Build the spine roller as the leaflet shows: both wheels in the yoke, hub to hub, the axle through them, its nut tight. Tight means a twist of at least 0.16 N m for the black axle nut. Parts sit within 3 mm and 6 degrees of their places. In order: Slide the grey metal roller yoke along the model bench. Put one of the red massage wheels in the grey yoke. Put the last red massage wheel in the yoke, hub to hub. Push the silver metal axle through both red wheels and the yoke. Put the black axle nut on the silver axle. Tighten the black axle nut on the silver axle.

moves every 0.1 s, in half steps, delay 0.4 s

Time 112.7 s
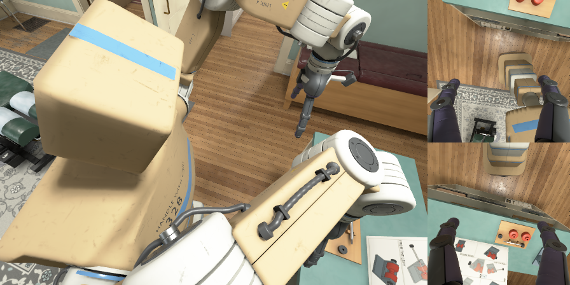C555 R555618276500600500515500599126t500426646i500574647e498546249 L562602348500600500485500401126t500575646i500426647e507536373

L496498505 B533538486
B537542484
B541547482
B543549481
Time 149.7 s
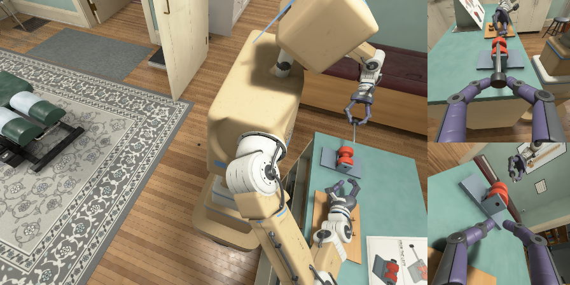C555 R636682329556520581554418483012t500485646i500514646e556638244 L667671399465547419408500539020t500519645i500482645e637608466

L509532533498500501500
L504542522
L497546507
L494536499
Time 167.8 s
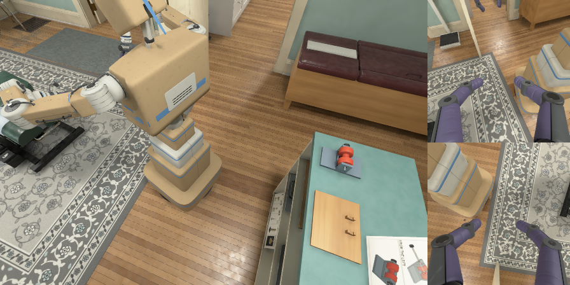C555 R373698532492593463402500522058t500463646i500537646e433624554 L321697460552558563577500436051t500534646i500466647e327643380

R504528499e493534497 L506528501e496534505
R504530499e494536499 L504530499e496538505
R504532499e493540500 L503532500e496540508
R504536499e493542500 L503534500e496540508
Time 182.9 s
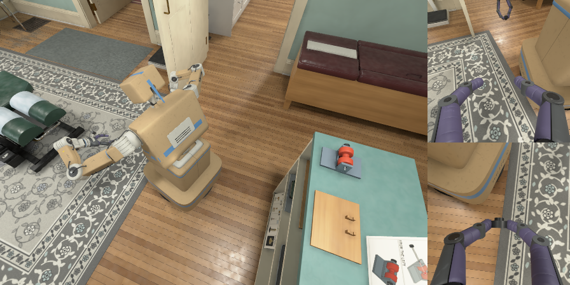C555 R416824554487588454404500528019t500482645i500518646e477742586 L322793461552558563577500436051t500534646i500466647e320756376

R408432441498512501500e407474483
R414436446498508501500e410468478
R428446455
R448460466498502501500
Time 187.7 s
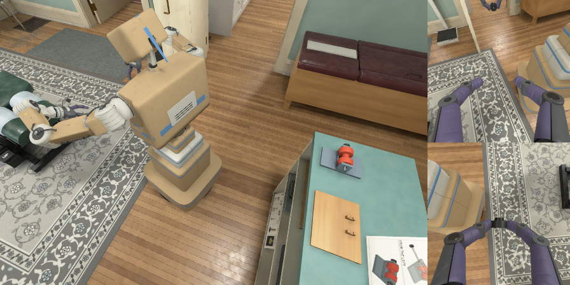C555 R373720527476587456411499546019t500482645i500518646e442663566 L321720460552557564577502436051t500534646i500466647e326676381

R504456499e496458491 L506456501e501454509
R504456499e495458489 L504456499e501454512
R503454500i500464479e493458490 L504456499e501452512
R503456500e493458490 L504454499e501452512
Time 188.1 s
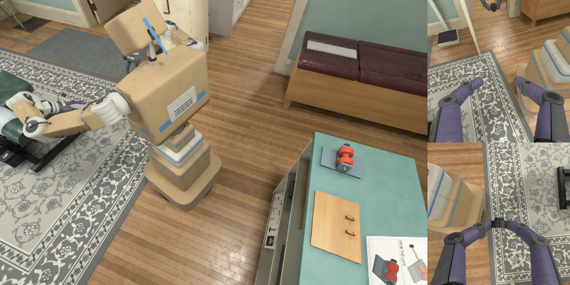C555 R373712527476587456411499546019t500482645i500518646e442655564 L321711460552557563577501436051t500534646i500466647e326666382

R503458500499500498500e493458490 L503456500e501452512
R504464499e494464492 L504462499e501458512
R504468499e497468492 L504468499e501462512
R503476498e498476494 L506476501e500470510
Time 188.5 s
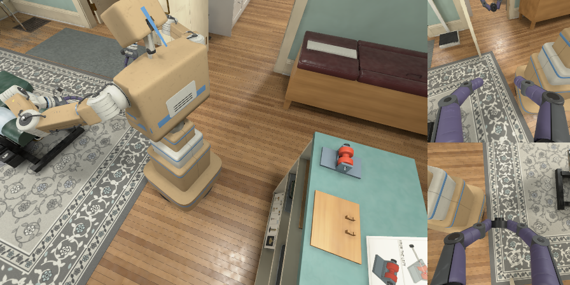C555 R373703527476587456411499546019t500482645i500518646e442646563 L321703460552557563577501436051t500534646i500466647e326657382

R502482499e496482495 L506482501e500480510
R504490499 Le499490508
hold
hold
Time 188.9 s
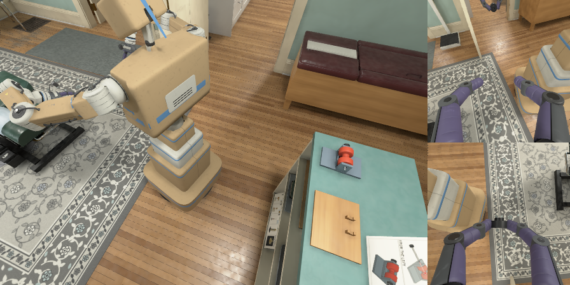C555 R373695527477587456411500546019t500482645i500518646e441639562 L321695460552557563577501436051t500534646i500466647e327648383

R503496500
hold
hold
R504494499 L504490499
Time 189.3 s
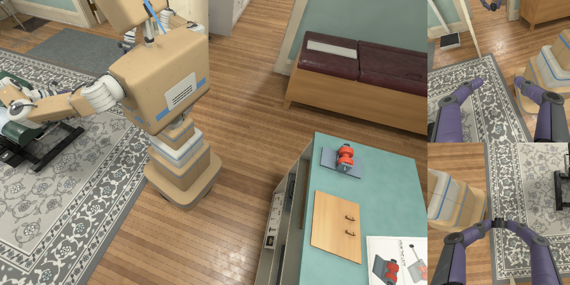C555 R373694527477587456411500546019t500482645i500518646e441636561 L321694460552557563577501436051t500534646i500466647e327645383

R504482499e498486497 L504480499e500484510
R504466499e496470495 L504466499e500468510
R502454499e496456495 L506454501e500456510
R504452499e495456494 L506450501e500456510
R504454499e496458495 L506454501e500458510
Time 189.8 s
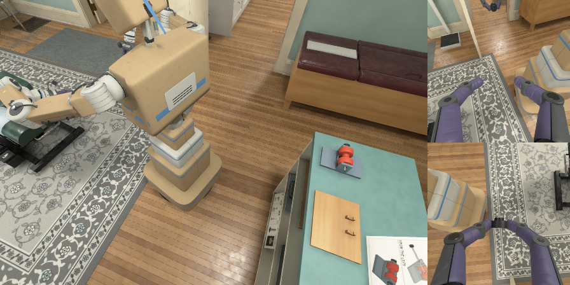C555 R373693527477587456411500546019t500482645i500518646e441636561 L321693460552557563577501436051t500534646i500466647e327645383

R503460500e496462495 L504460499e500460510
R503464500e496466495 L504464499e500464510
R503468500e496468495 L506466501e500466510
R504466499e496466495 L506464501e500464510
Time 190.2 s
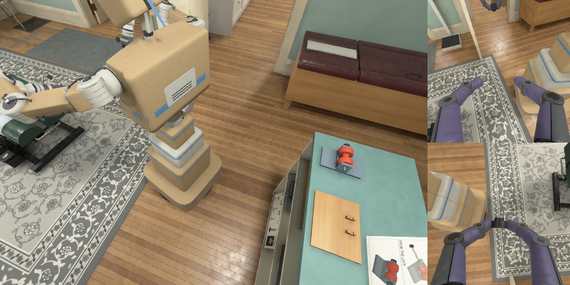C555 R373684527477587456411500546019t500482645i500518646e441628561 L321683461552557563577501436051t500534646i500466647e327637383

R504466499e496466495 L504464499e501464512
R504464499e496466495 L506464498e500464510
R503462498e496464495 L507462500e501462509
R503460498e496460495 L504460499e500458510
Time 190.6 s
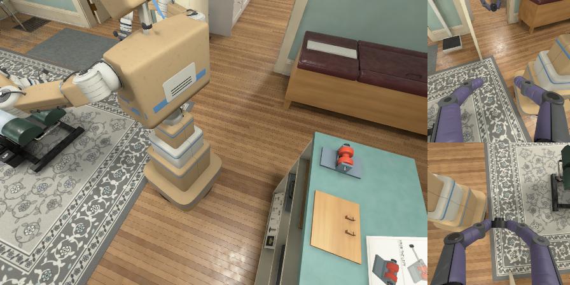C555 R373677527477587456411500546019t500482645i500518646e441621560 L321676461552557563577501436051t500534646i500466647e327630384

R504464499e496462495 L504462499e501460512
R504468499e496466495 L506466501e501462512
R503474500e496470495 L506472501e501464512
R503484500 Le501480512
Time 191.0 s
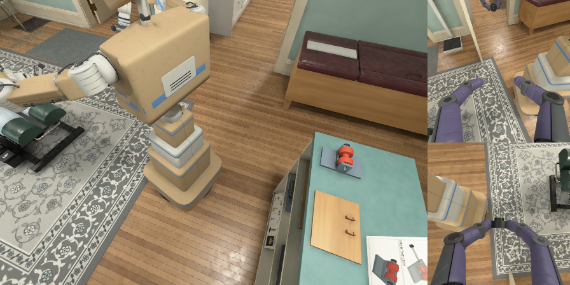C555 R373669527477587456411500546019t500482645i500518646e441613560 L321669460552557563577501436051t500534646i500466647e328622384

hold
hold
hold
hold
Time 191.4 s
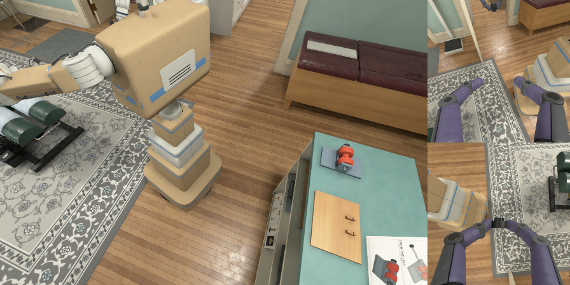C555 R373663527477587456411500546019t500482645i500518646e441606559 L321663460552557563577501436051t500534646i500466647e328614384

hold
B500499497
R504498499 B499498492
B498496486
B497494479
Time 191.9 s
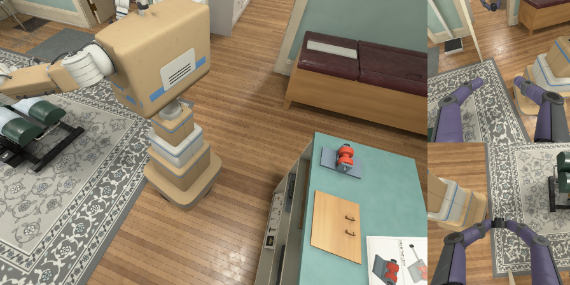C555 R373663527477587456411500546019t500482645i500518646e441605559 L321663460552557563577501436051t500534646i500466647e328614385

B496493473
B495492466
B494490460
B493488455
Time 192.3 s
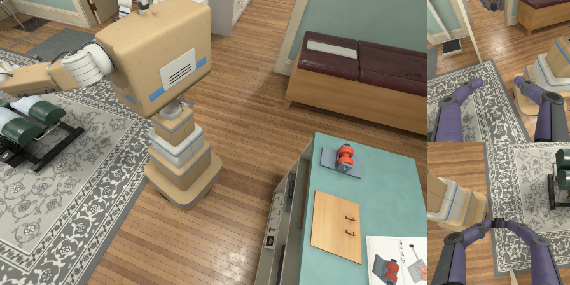C555 R376664530476587457413500549019t500482645i500518646e445606560 L323663465554557562575501434051t500534646i500466647e328614388

B492487451
B491486446
B490484440
B490483436
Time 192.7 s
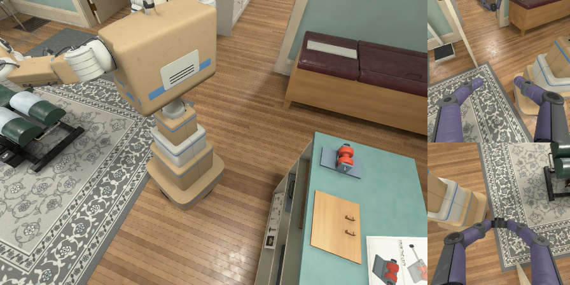C555 R390664539471587459419500558019t500482645i500518646e460606561 L330663480560557555567501426051t500534646i500466647e327614401

B489483432
B488482427
B488481426
B487480421
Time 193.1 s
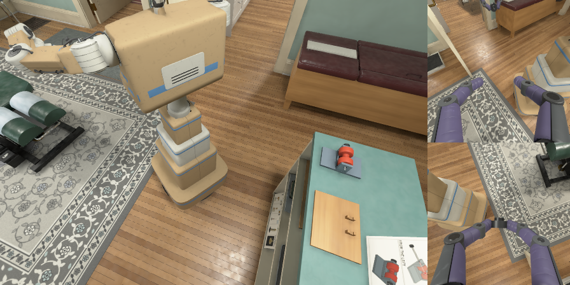C555 R414663549465587465429500571019t500482645i500518646e486606560 L345663501569557545554501416051t500534646i500466647e328614423

B487480420
B487479418
B486479417
B485478414
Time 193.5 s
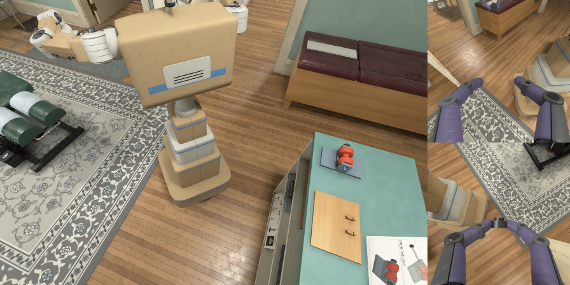C555 R447663557458587473447500585019t500482645i500518646e519606552 L369663525577557528534501406051t500534646i500466647e336614452

B486478413
B486478413
B486478413
B486479416
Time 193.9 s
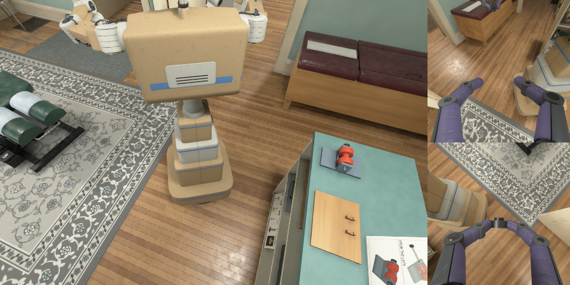C555 R486664556453587484469500595019t500482645i500518646e553606534 L402663544582557509510501401051t500534646i500466647e351614481

B485478414
B486478415
B487480421
B487480421
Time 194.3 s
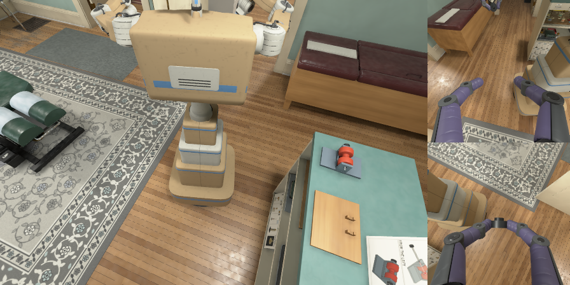C555 R524664546450587497494500600019t500482645i500518646e584606507 L440663556581557488484501401051t500534646i500466647e375614508

B487481423
B488481426
B489482430
B490483435
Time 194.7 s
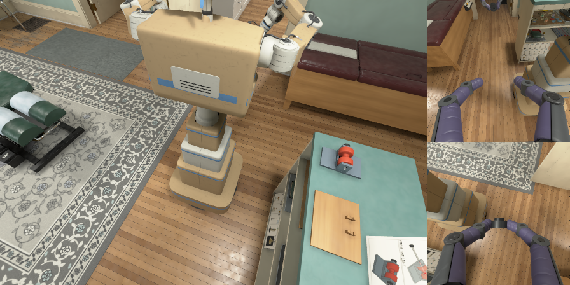C555 R557664527451587509519500598019t500482645i500518646e606606474 L478663557576557468461501408051t500534646i500466647e404614526

B490485440
B491486445
B492487450
B493488455
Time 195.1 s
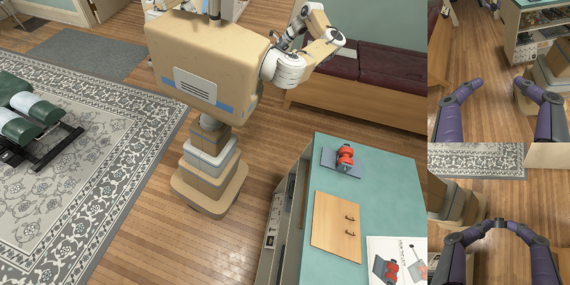C555 R582663504454587519540500592019t500482645i500518646e618606442 L511663550567557453442501419051t500534646i500466647e433614537

B494490462
B495491466
B496493473
B496495478
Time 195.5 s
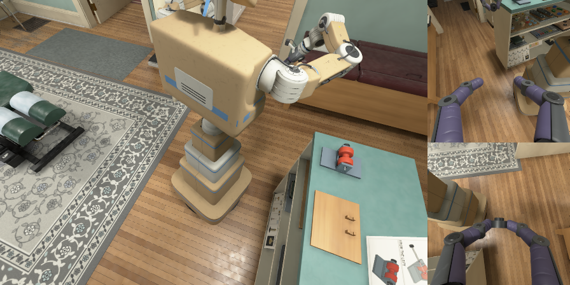C555 R596663484458587527554500584019t500482645i500518646e622606415 L534663541559557443430501429051t500534646i500466647e456614540

B497496484
B499497491
B500499496
B501498494
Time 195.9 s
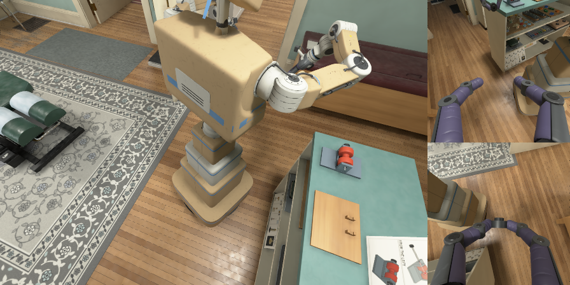C555 R603664471461587530561500579019t500482645i500518646e623606399 L547663534553557437423501436051t500534646i500466647e470614540

B503495486
B504492477
L501496492501500502500 B505489468
B507485459
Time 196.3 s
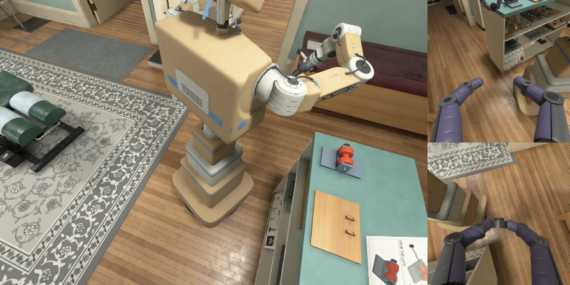C555 R605664467461587531563500577019t500482645i500518646e622605394 L550663532551557436422501438051t500534646i500466647e474614540

B508482451
B509480444
L498496494 B510477436
B511475432
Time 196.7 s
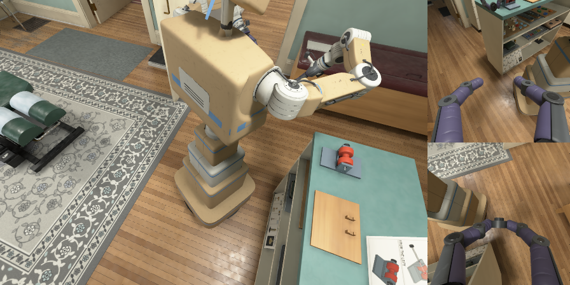C555 R613663458464587534569500572019t500482645i500518646e624605385 L563663526546558432417500444051t500534646i500466647e486614541

B511472425
B512472422
B512470418
B512470419
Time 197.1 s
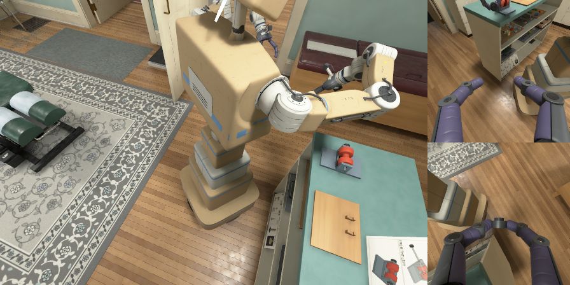C555 R628663434471587540581500559019t500482645i500518646e627606362 L591663510533557425409500460051t500534646i500466647e515614538

B513469417
B513469416
B512470418
B512471420
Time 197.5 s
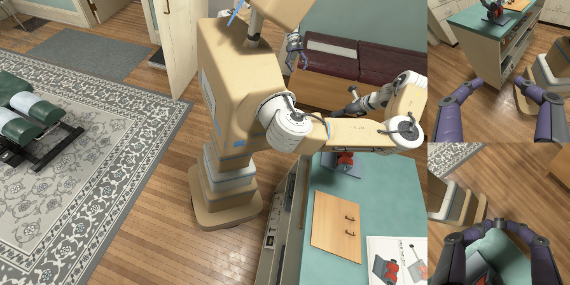C555 R642664399480587546592500539019t500482645i500518646e623606329 L623663481515558420402500482051t500534646i500466647e555614526

B511473425
B510474430
B510476434
B510479441
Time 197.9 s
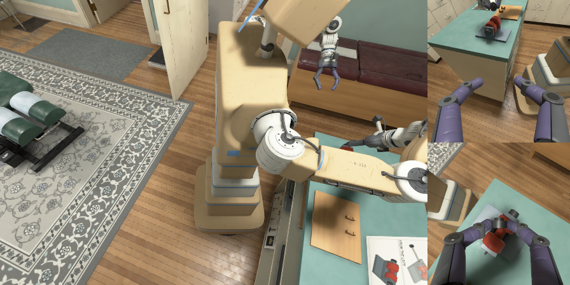C555 R647664359492587549599500515019t500482645i500518646e612606296 L649663443495558418400500507051t500534646i500466647e594614504

B508481448
B507483455
B506487464
B505490472
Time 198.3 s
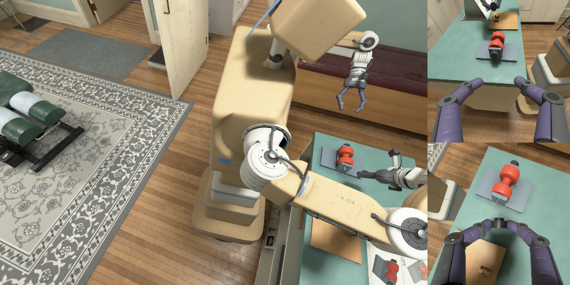C555 R643663326503587550600500494019t500482645i500518646e595606270 L662663408478558421404500527051t500534646i500466647e622614477

B503493481
B501497491
hold
hold
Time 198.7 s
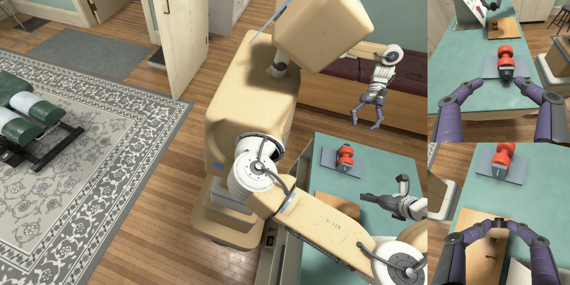C555 R637663306509587549598500482019t500482645i500518646e582606256 L667663385469558425408500539051t500534646i500466647e637614458

hold
hold
hold
hold
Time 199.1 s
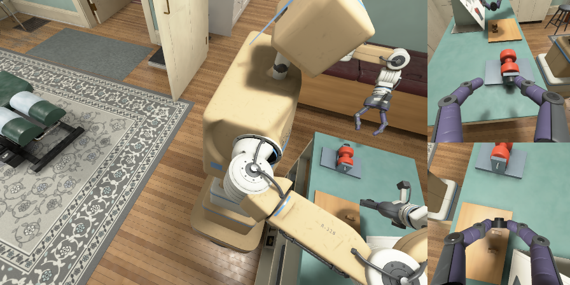C555 R636663303510587549598500479019t500482645i500518646e579606253 L667663381467558425409500541051t500534646i500466647e640614452

R496500508500502500500 L493502500499498506500t500498500i500503500
R496506518500504500500e504502505 L488512501497494517500t500497500i500506499
R497514534500506500500e505500506 L481526501495490534500t500488498i500518496
R499520550499510498500e508508511 L478538504495488548500t500496500i500506499e516498447
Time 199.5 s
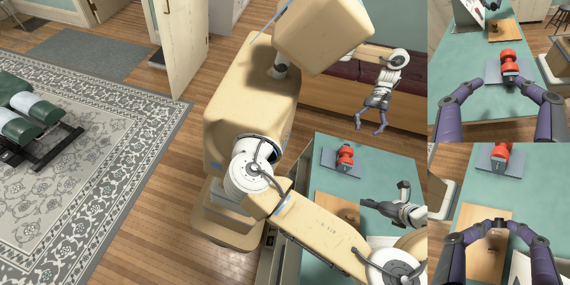C555 R636664303510587549598500480019t500482645i500518646e579605253 L668663381467558425409500541051t500534646i500466647e640614452

R498522558499512498500 L478542504496488552500t500488497i500516496e516502437
R496524560500512500500 L477542506497488554500t500504501i500493502e510520439
R496524560500512500500 L475544506498490556500
R498528566500514500500 L473544500497492557500
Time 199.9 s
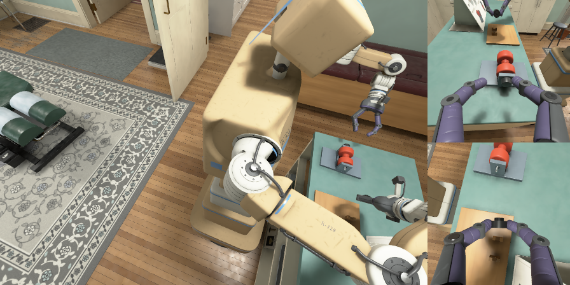C555 R636666308511587548597500476019t500482645i500518646e579606254 L665667382461549422408485536034t500527645i500476645e641615449

R499532567500512500500 L471538491498496548500
R502534558499510498500 L472530481499498533500e481558467
R502534540499508498500 L476522473500498520500e486538481
R503532528 L480516472
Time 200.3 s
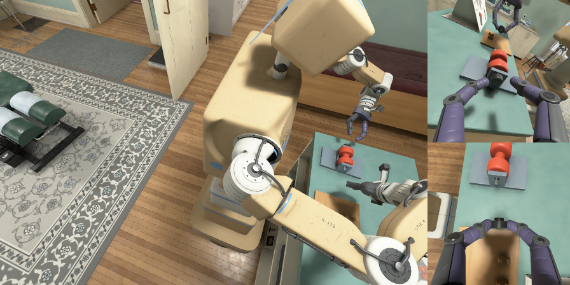C555 R637672322516587546594500467019t500482645i500518646e581611258 L662677383451529418419450530037t500528646i500474646e643619437

R500528517 L485510476
R500518510 L488506484
R498508504 L491500491
R498502501
